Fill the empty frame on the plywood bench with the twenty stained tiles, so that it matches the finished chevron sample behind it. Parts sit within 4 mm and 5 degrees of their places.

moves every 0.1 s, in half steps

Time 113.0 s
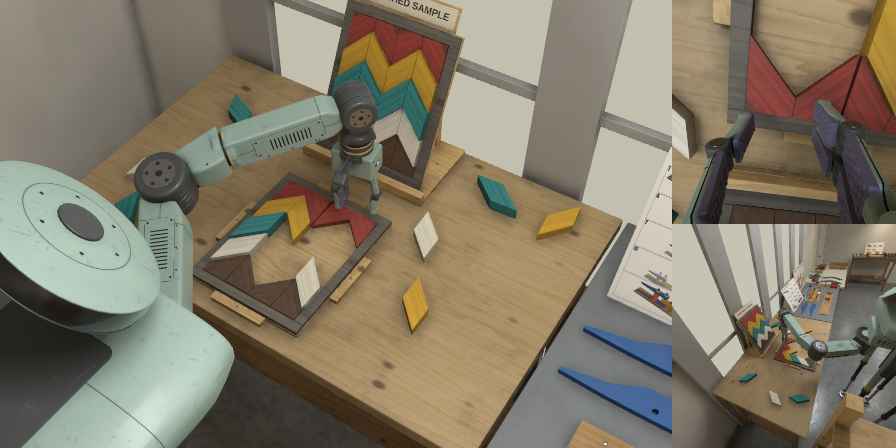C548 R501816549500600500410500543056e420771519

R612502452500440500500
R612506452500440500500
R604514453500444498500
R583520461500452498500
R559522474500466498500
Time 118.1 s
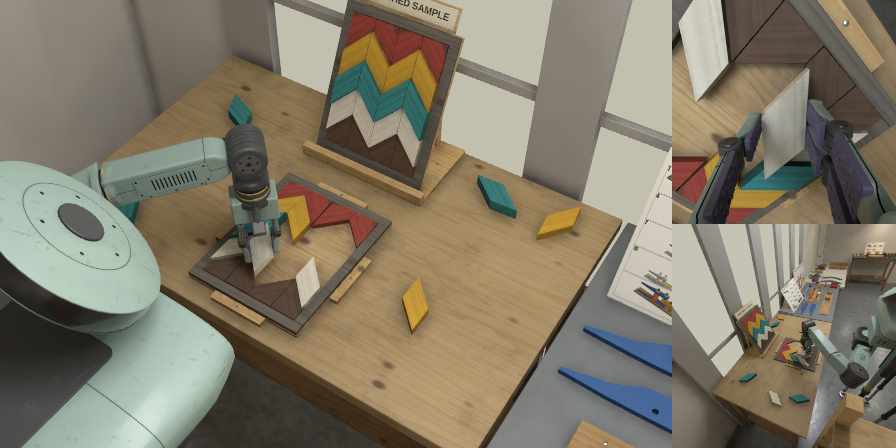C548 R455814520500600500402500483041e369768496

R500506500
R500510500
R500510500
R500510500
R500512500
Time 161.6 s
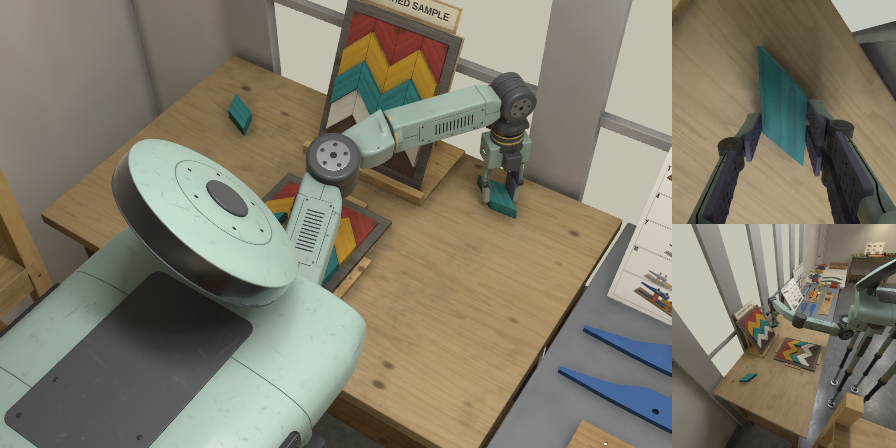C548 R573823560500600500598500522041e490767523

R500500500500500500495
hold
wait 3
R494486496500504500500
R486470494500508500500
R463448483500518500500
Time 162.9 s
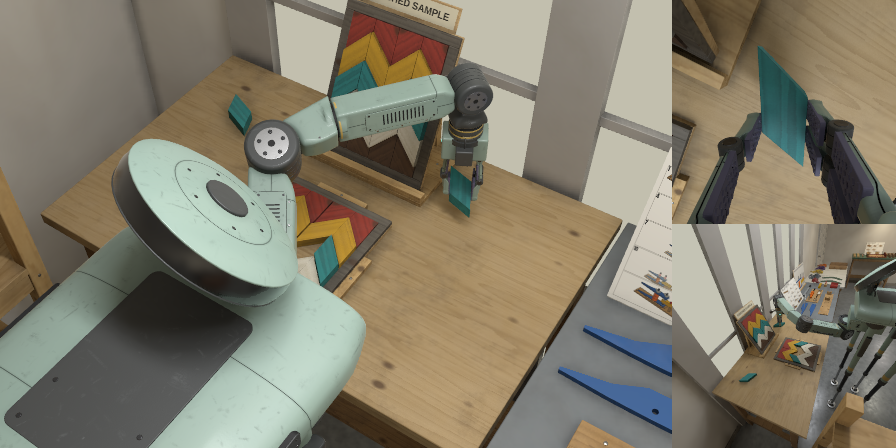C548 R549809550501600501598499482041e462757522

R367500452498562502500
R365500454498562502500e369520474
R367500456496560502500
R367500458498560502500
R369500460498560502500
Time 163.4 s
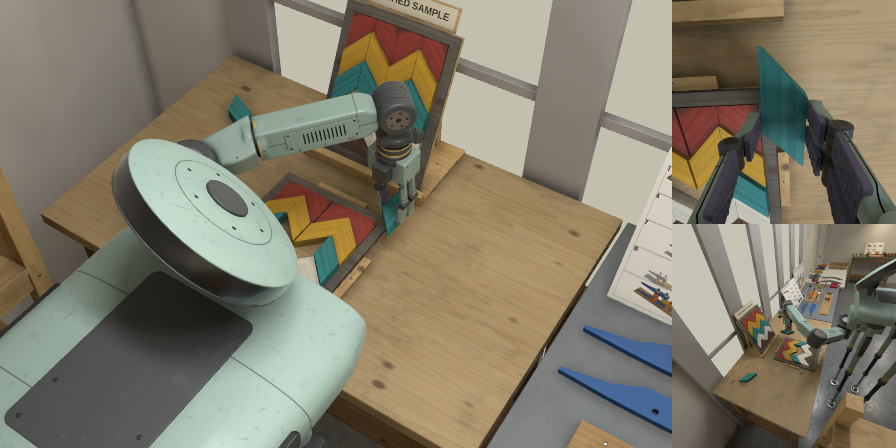C548 R515809538501600501575500434041e428762515

R365502460498562502500
R367504462498560502500e390524422
R367506464498558502500e395514407
R379510468498554502500e411500401
R403514475498544502500e433508418
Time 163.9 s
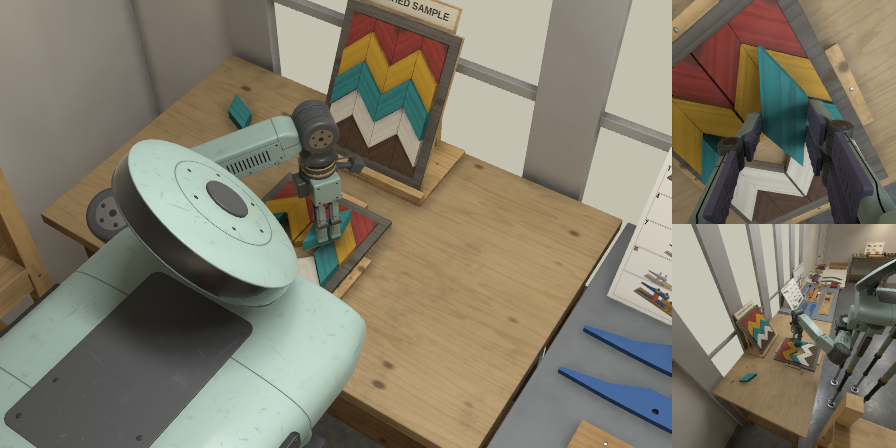C548 R482810529501600500533500405041e400768493

R432516484500530502500e458500439
R460516491500518502500e473490455
R480510497500510502500e489484474
R494504500
hold
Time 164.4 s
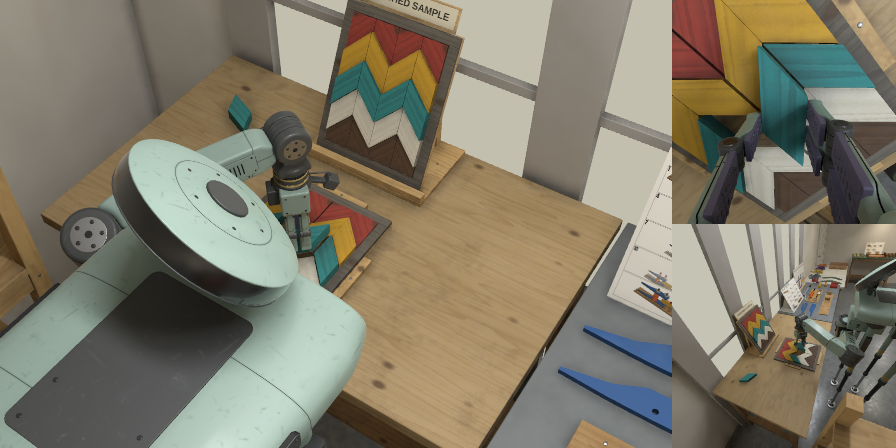C548 R472813526500600500517500401041e394767483

hold
R500500500
R500502500
R500506500
R500510500
R500512500
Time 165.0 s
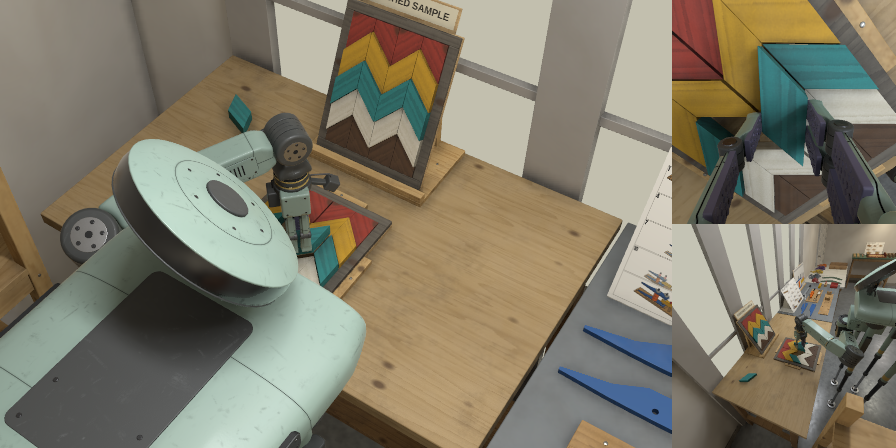C548 R472814526500600500517500401041e393767484

R500512500
R500512500
R500512500
R500512500
R500512500
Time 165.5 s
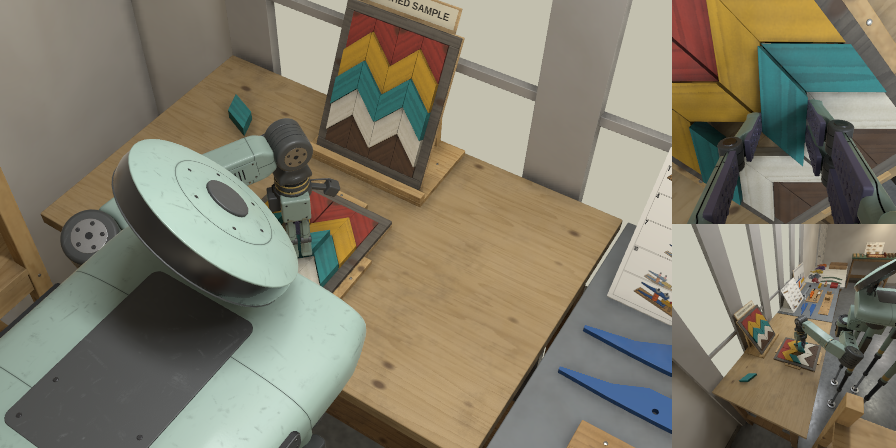C548 R472817526500600500517500401041e393768484

R500512500
R500512500
R500510500
R500510500
R502506500
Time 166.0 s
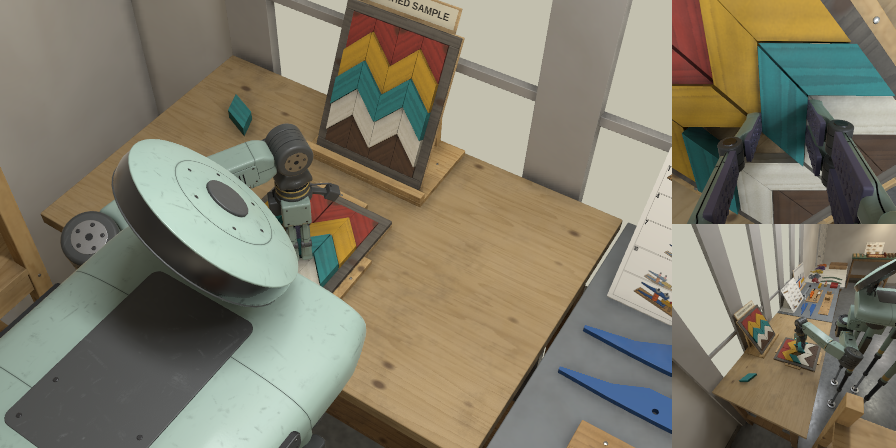C548 R472820526500600500517500401041e393770484

hold
R502500500
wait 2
R500500500500500500510
R500500500500500500508
hold
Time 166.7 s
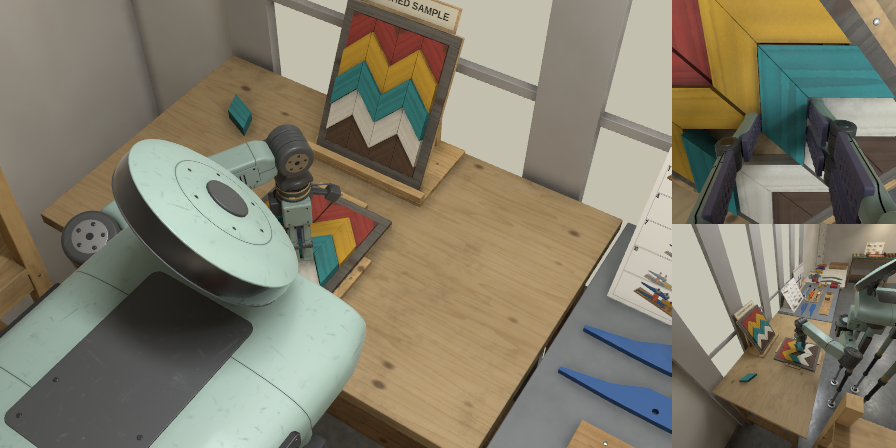C548 R472820526500600500517500401048e393770484

hold
hold
hold
R500490500
R500478504
R502472514500506500500
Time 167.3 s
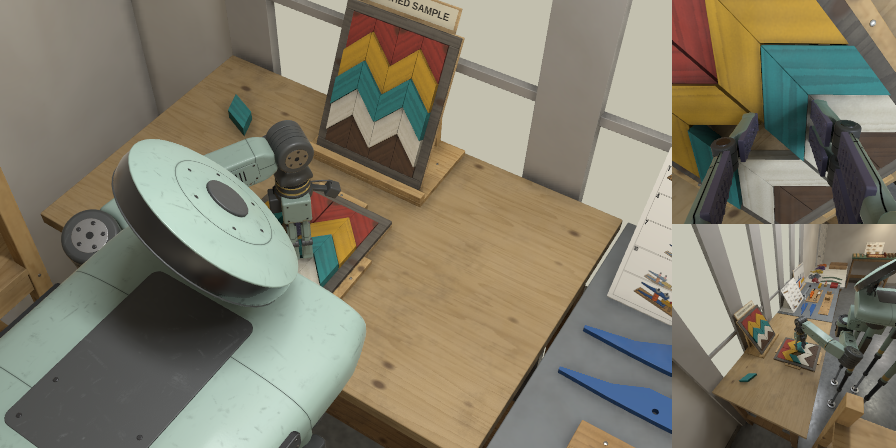C548 R472818527500600500517500401049e393769484

R501474530500514498506
R502484558500526500500
R501494584500536500500
R503500604500544500500
R500500616500550500500e544510559
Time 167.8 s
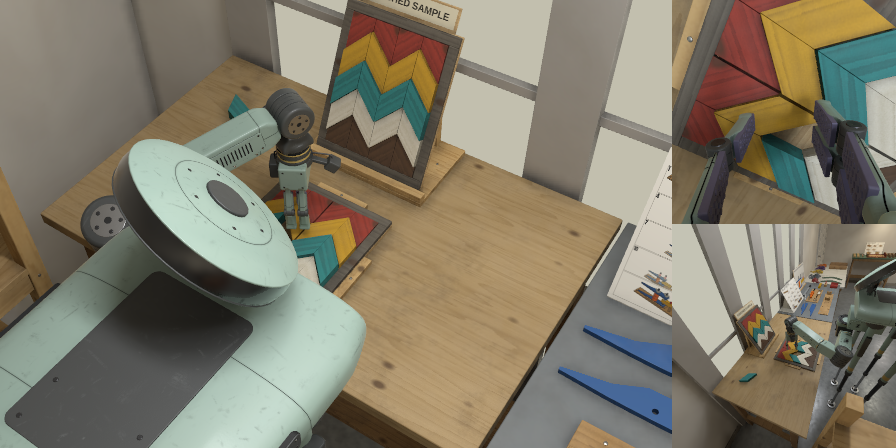C548 R472815546500600500488500401055e399771494

R500502620500554500500e550488554
R502502624502556500500e556486554
R502500624504554500500
R502502620504552500500
R500506608504548500500
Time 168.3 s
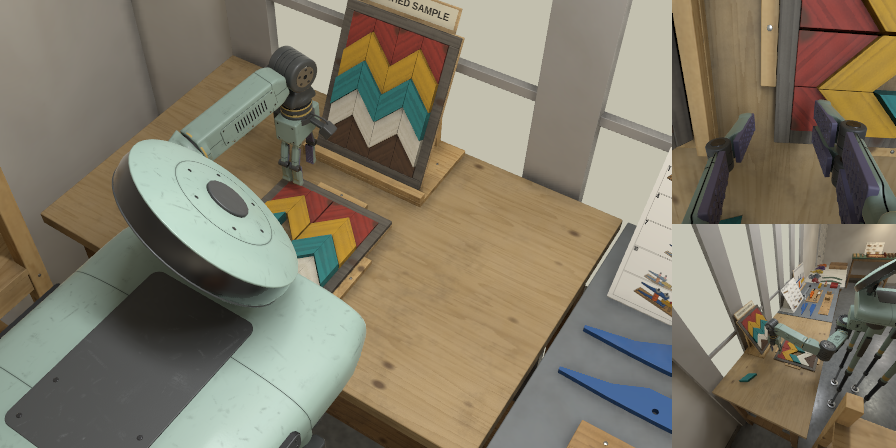C548 R473815577500600499444499417055e414771509

R501508592504542500500
R502508566504528500500
R501508538502516502500
R499506516502508502500
hold
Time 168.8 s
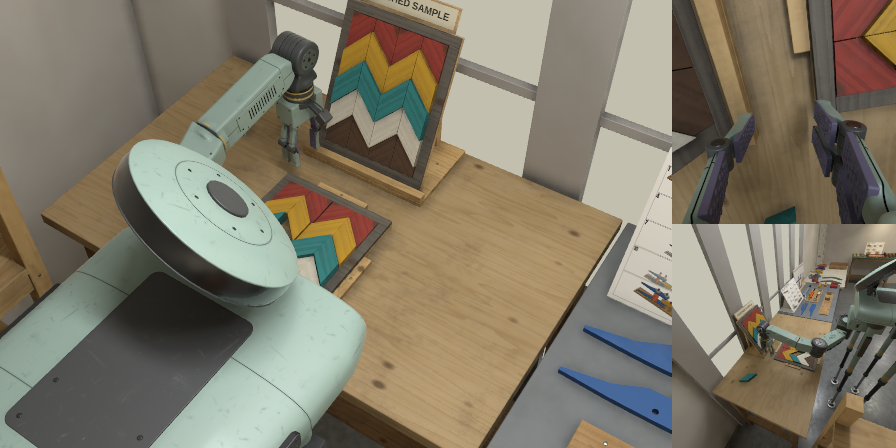C548 R473817589500600499429499430055e424773516

hold
hold
B500502500
B500507500
B499514500
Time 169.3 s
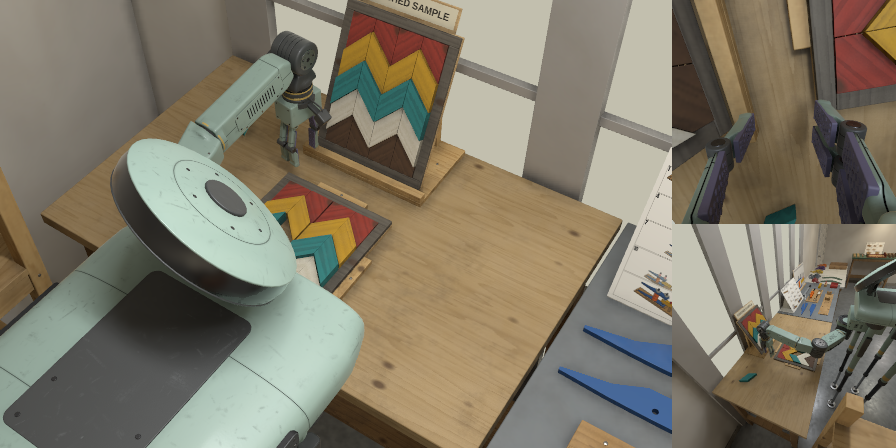C548 R472817590500600500429500430055e423773516

R498500502 B499522500
B499529500
B500535500
B500538500
B500540500
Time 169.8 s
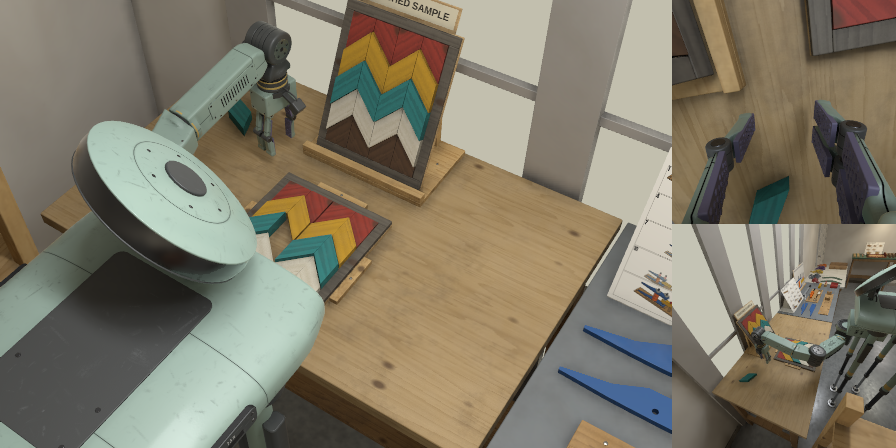C548 R458817599500600500429500429055e410773525

B499541501
B499541501
B499539500
B500535500
B500530500
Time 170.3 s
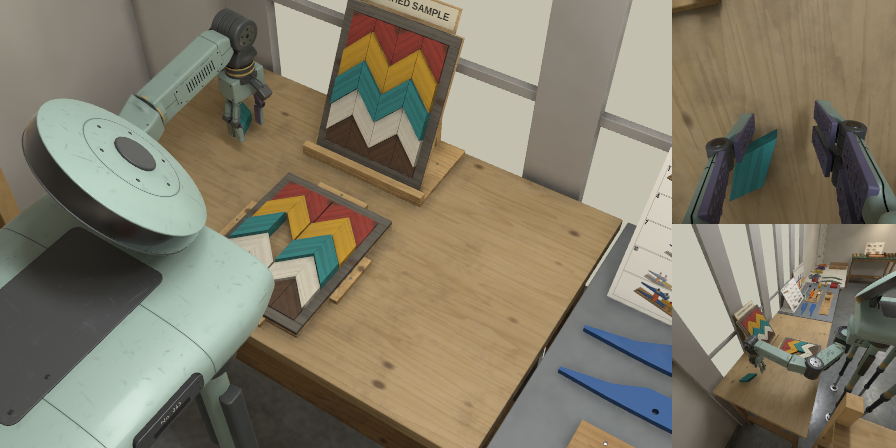C548 R441817611500600500429500429055e393773536

B500525500
B500518500
B500510500
hold
hold
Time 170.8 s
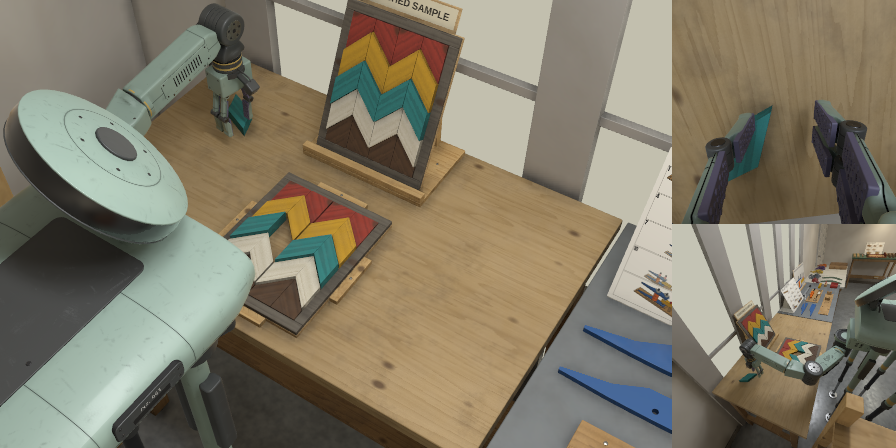C548 R436817614500600500429500429055e387773541

hold
hold
hold
R500500504500502500500
R500500512500506500500
R501502530500512500500
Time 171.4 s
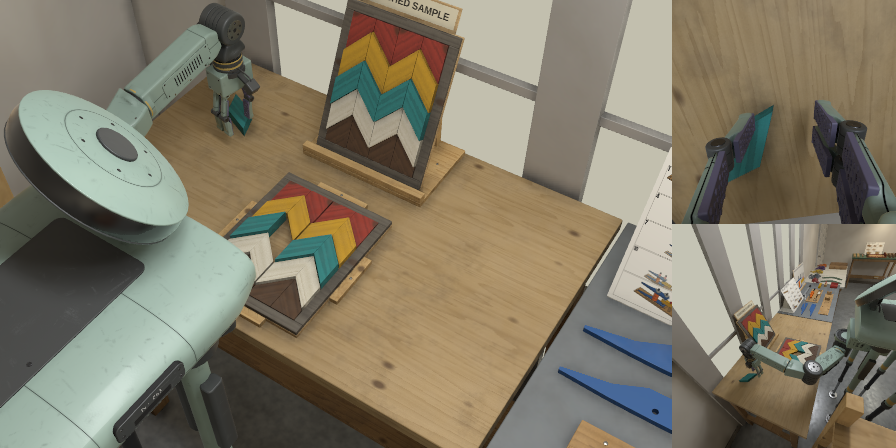C548 R436817615500600500428500431055e388773541

R501504546500520500500
R500508558500524500500
R500512560502526500500
R500512548502520500500
R501510532502514500500
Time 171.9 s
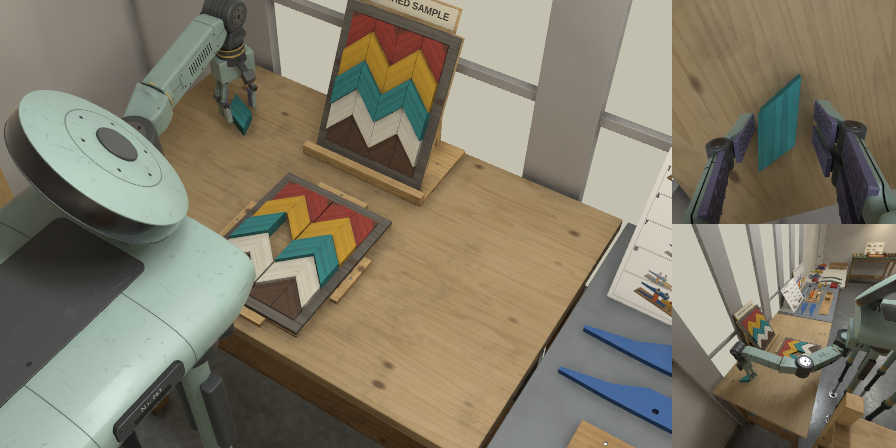C548 R436819628500600499416500446055e400775548

R499506516
hold
hold
hold
R500506500
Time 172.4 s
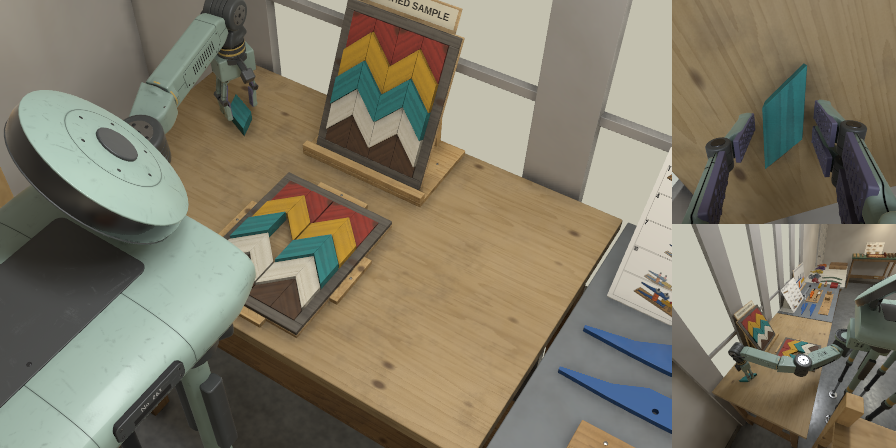C548 R436820630500600500415500448055e402775548

R502510502502502500500
R502514502
R500514500
R500512500
hold
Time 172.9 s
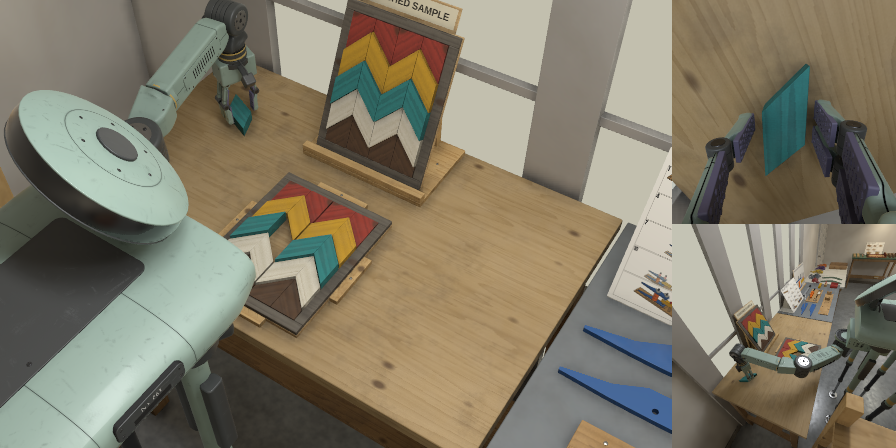C548 R436822630500600501414500449055e401777548

hold
R500500500500500500483
hold
hold
hold
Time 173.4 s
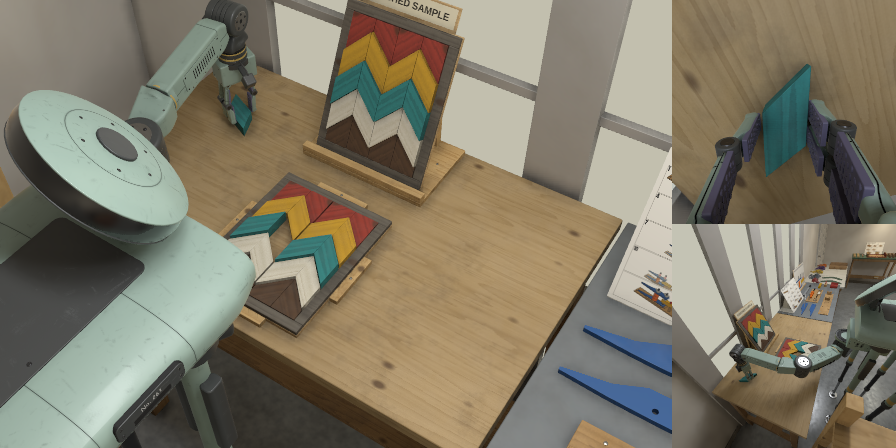C548 R436823630500600501414500449041e401777548

hold
R500500500500500500495
hold
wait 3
R500486494
R503468484498502500500
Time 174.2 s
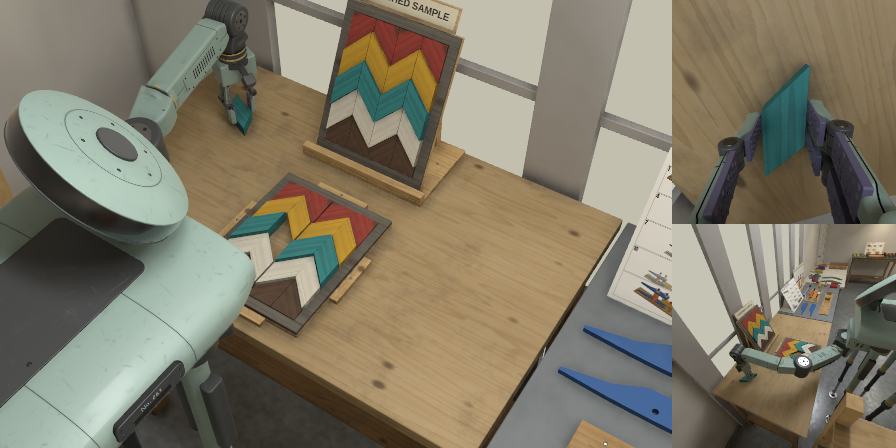C548 R436822630500600501414500449041e401777548

R509448462498504500500
R518440439500506500500
R525444411500510500500
R530462389498512500500
R532480379498512500500
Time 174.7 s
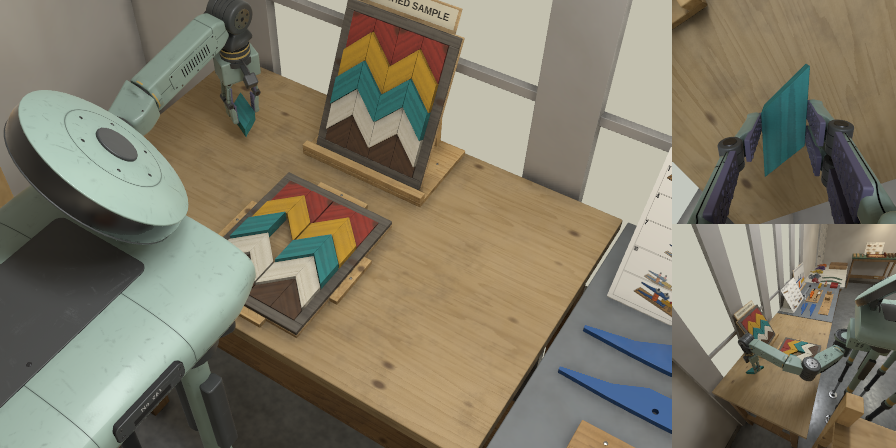C548 R441809613500600501411500455041e389770541

R534494373496514500500
R534500371496514498500
R536502371496514498500
R536500375496514500500
R536500375496514500500
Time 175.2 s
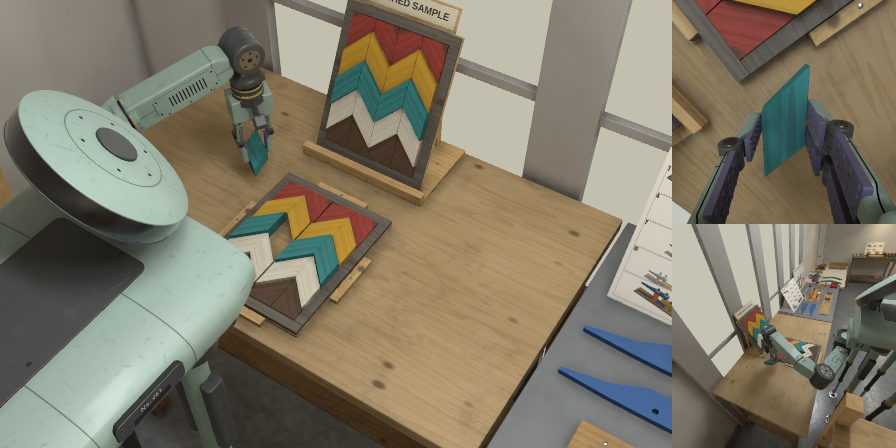C548 R450809580500600501406500466041e376769532

R534500375498514500500
R534500373498514500500
R536502375496514500500
R534506377496512500500
R530510391498512498500
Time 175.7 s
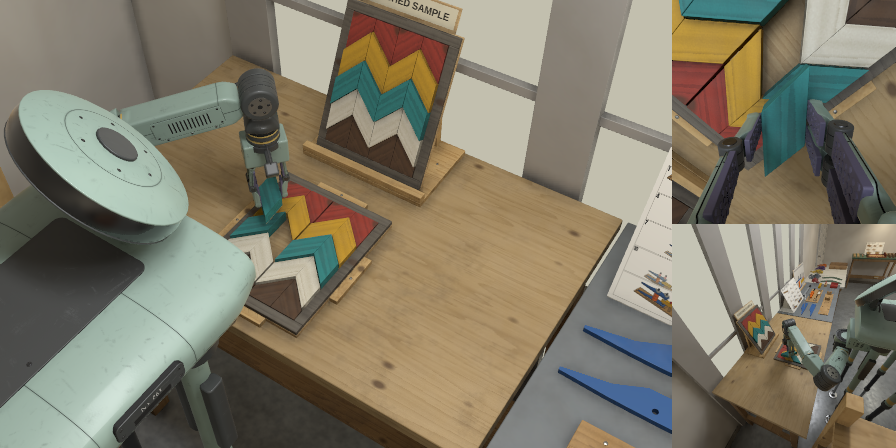C548 R459809548499600501403499477041e373767528

R525514407498510498500
R518516435
R513516460498504500500
R507510484
R502504494498502500500
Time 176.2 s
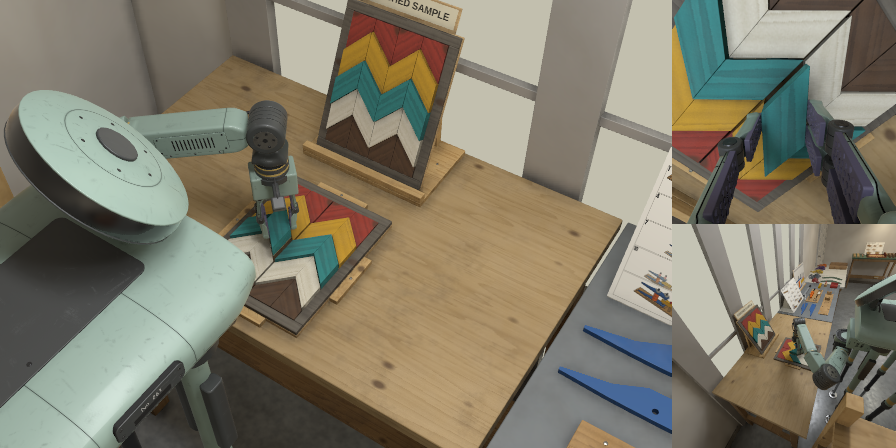C548 R463813533500600501402500483041e374766529

hold
hold
hold
R500502500
R502506502
R502508502
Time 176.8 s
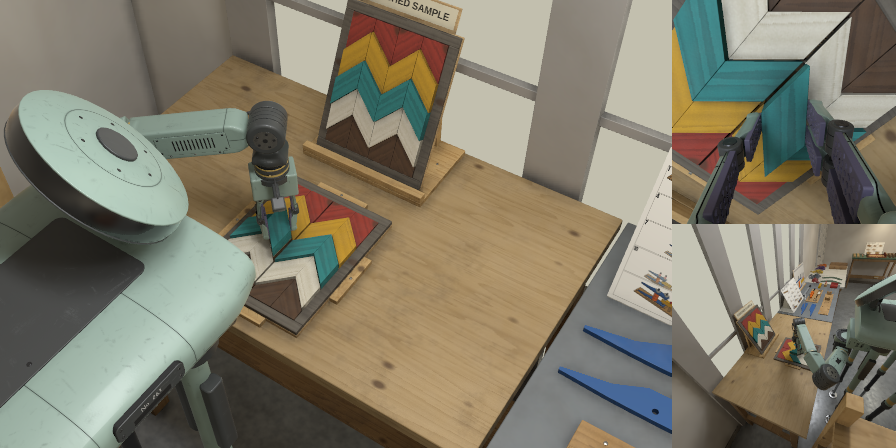C548 R463813533500600500401500483041e374767529

R500510500
R500512498
R500512500
R500512500
R500512500
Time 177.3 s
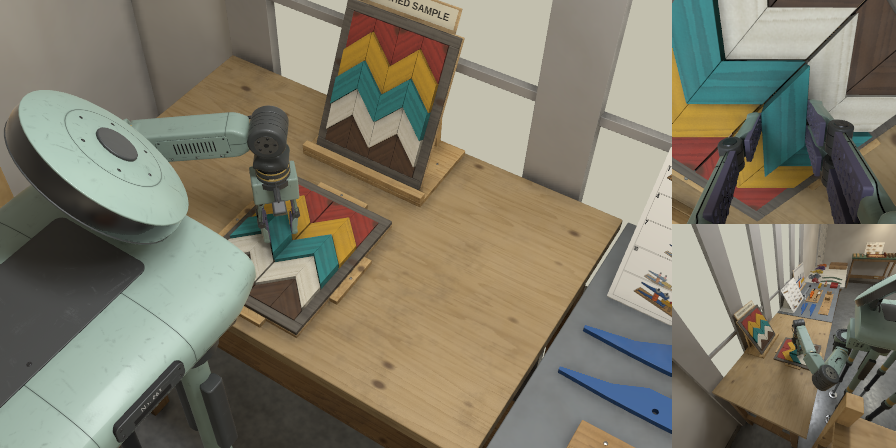C548 R463816533500600500401500483041e374768530

R500512500
R500512500
R500512500e500498498
R500510500
R500510500
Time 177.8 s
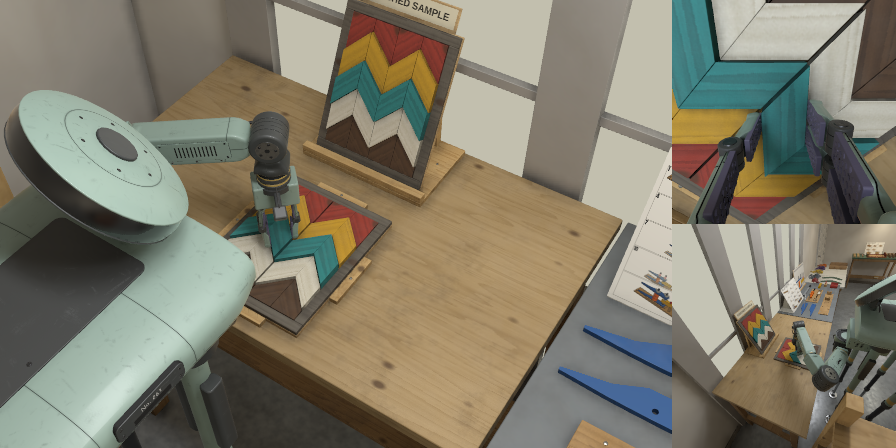C548 R463819533500600500401500483041e373769530

R500508502
R500504504
hold
hold
R500500500500500500510
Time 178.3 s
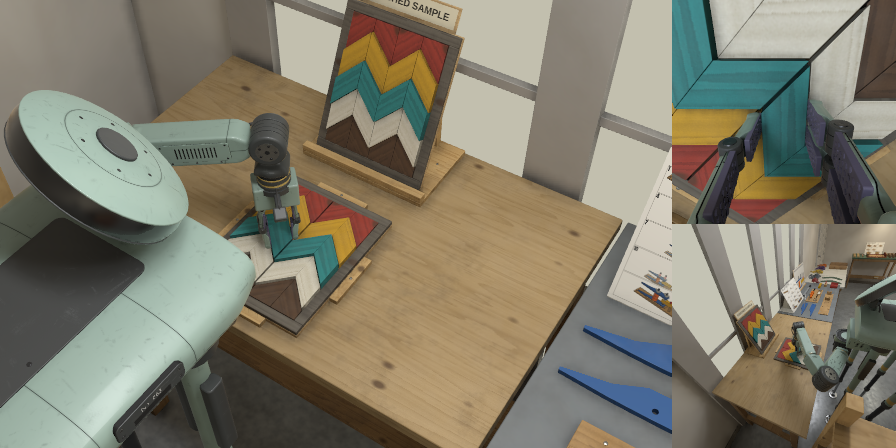C548 R463820534500600500401500483041e373769530

R500500500500500500508
hold
hold
hold
hold
R500486500
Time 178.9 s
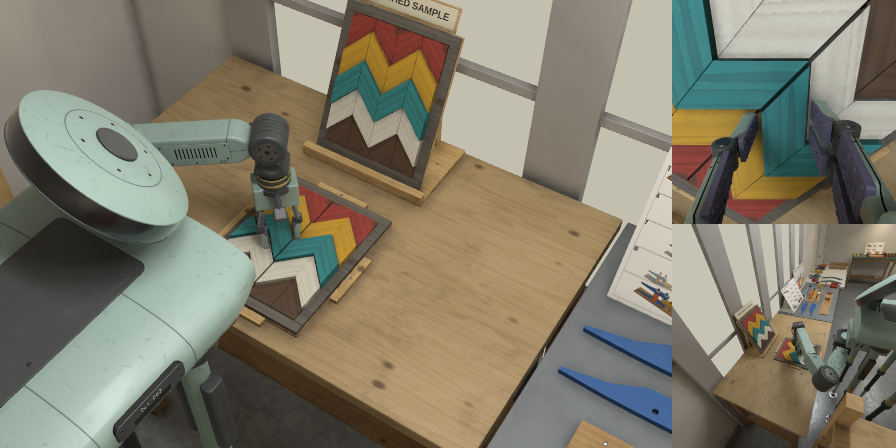C548 R463820534500600500401500483049e373769530

R502470498
R510446492
R523426485500500500540
R543410473500500500540
R557406462500500500540
